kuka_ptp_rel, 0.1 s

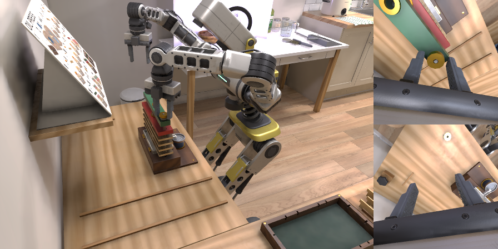R joints 135 42 -105 88 -58 106 -9, 421 -219 1098, 0 0 -100, -83 56 0, 67. L joints 142 32 -126 89 -49 89 82, 443 184 1052, 0 0 -100, -64 77 0, 40. Torso joints 301. Base. Camera 673 941 1539, -32 -76 -56, -93 38 2

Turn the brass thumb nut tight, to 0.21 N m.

R: PTP_REL {A1 -0.04, A2 0.06, A3 -0.02, A4 0.13, A5 -0.03, A6 -0.08, A7 0.04}
L: PTP_REL {A1 -0.52, A2 0.13, A3 0.63, A4 -0.20, A5 -0.40, A6 0.45, A7 4.90}
